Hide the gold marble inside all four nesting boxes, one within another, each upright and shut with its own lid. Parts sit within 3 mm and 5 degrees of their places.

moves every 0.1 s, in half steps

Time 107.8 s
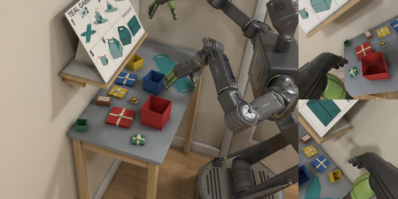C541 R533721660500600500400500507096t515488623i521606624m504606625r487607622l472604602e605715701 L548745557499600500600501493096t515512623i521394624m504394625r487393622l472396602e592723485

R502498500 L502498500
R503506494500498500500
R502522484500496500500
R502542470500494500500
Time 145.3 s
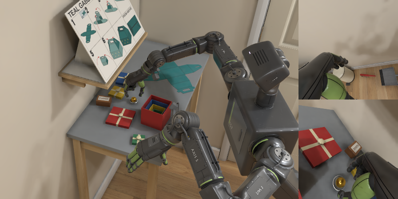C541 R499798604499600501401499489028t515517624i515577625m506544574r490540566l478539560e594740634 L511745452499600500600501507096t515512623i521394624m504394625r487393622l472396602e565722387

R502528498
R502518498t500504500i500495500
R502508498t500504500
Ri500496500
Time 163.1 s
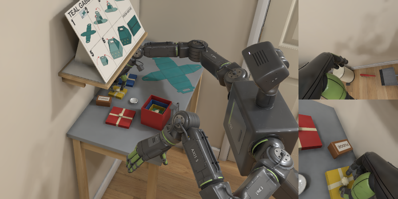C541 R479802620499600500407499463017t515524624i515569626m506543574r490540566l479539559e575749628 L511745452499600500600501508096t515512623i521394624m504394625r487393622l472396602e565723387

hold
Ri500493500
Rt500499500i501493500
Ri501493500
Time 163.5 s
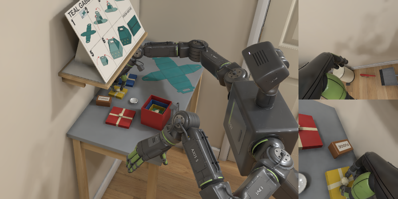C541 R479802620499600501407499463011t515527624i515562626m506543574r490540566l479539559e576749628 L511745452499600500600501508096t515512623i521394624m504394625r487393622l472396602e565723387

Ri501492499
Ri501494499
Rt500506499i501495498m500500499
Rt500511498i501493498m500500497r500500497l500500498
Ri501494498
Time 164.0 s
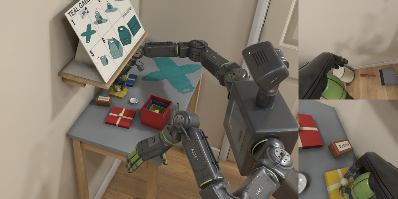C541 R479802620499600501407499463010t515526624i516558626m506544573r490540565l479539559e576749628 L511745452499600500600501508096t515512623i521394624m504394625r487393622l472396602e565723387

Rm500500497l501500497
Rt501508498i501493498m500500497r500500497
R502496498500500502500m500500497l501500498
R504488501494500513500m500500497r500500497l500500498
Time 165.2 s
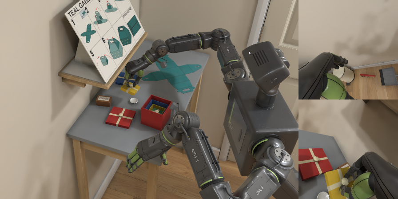C541 R497780602478597494409478465010t515527624i516558626m506545565r490542558l479541553e600737635 L511745452499600500600500508096t515512623i521394624m504394625r487393622l472396602e565723387

R567452424507502475500
R567450426507504479500
R569452427506504483500
R573458425
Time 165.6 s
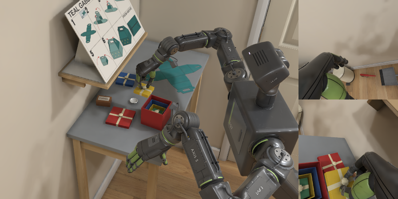C541 R512770586492600500406492467010t515527624i516558626m506545565r490542558l479541553e601736635 L511745452500600500600500508096t515512623i521394624m504394625r487393622l472396602e565723387

R573472425500502498500
R563510436498502502500
R551548448
R533558468498500500500
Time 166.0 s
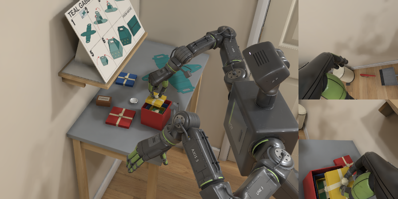C541 R524775573491600499406491468010t515527624i516558626m506545565r490542558l479541553e606734635 L511745452499600500600501507096t515512623i521394624m504394625r487393622l472396602e565723387

R514548486
R505528497
hold
hold
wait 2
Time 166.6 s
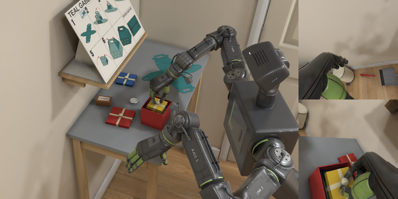C541 R525780572491600499406491468010t515527624i516558626m506545565r490542558l479541553e606733635 L511745452499600500600501508096t515512623i521394624m504394625r487393622l472396602e565723387

R500498498
R500500498499500504500
R502502500497500506500
R502506500
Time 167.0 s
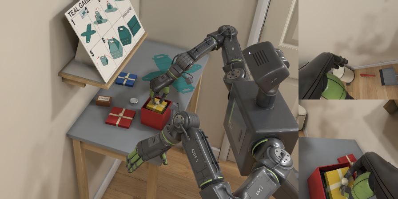C541 R525781573489599498406488469010t515527624i516558626m506545565r490542558l479541553e608732635 L511745452499600500600501508096t515512623i521394624m504394625r487393622l472396602e565723387

R502508500500500502500
R502508498
R502510498
R502510498
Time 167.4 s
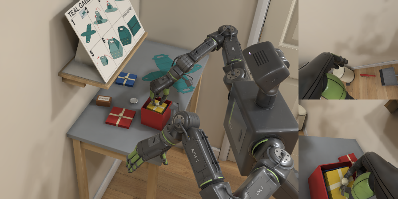C541 R525783573488599498406488468010t515527624i516558626m506545565r490542558l479541553e608732635 L511745452499600500600501508096t515512623i521394624m504394625r487393622l472396602e565723387

R502508498
R504508501
R504508501
R502506498
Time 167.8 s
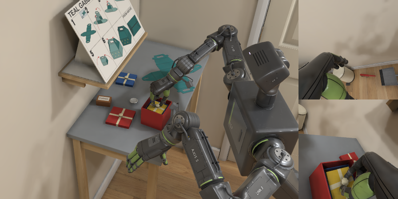C541 R525786573488599498406488468010t515527624i516558626m506545565r490542558l479541553e608732635 L511745452499600500600501508096t515512623i521394624m504394625r487393622l472396602e565723387

R500506498
R498504498500502500500
hold
R500502498
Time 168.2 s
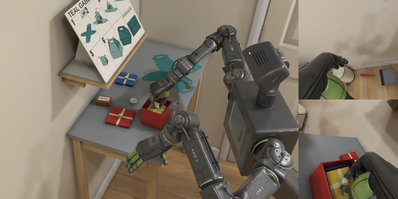C541 R525787573488599498406488469010t515527624i516558626m506545565r490542558l479541553e607732635 L511745452499600500600501508096t515512623i521394624m504394625r487393622l472396602e565723387

R500504498503500496500
R498506498504500488500t502508499r500501499
R496506497506500487500
R498508498503500490500
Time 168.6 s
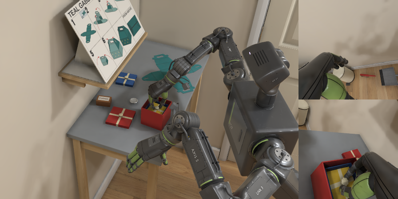C541 R524789572496600500405496469010t516527625i516558626m506545565r490542557l479541552e603735635 L511745452499600500600501508096t515512623i521394624m504394625r487393622l472396602e565723387

R500506498
hold
hold
R502498498
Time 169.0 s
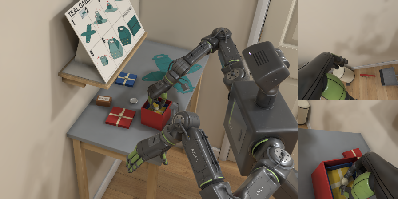C541 R524789572496600500405497469010t516527625i516559626m506545565r490542557l479541552e602736635 L511745452499600500600501508096t515512623i521394624m504394625r487393622l472396602e565723387

hold
Rt501506498i501495498
Rt500502500i500498500
Rt500499500i500501500
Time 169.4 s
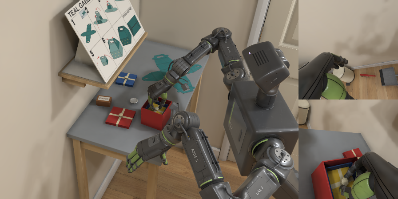C541 R524789572496600500405497469011t516527625i516559626m506545564r490542557l479541552e602736635 L511745452499600500600501508096t515512623i521394624m504394625r487393622l472396602e565723387

Rt500496500i499503500
Rt500495500i499506500m500500501r500500501
Rt500488500i499517499m500499505r500499502l500500502
Rt500493500i500514499m500500504r500497504l500500503
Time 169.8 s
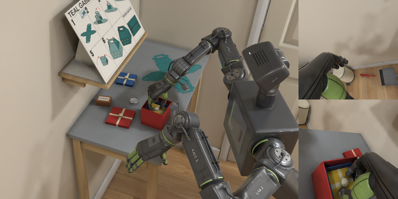C541 R524789572496600500405497469024t516518625i515570626m507544567r490542559l478541553e602736635 L511745452499600500600501508096t515512623i521394624m504394625r487393622l472396602e565723387

Rt499498499i500508499m500499506r500498506l500499503
Rm500499505l500500503
Rm500499505r500501503l500500502
Rt500501500r500500502l500500502
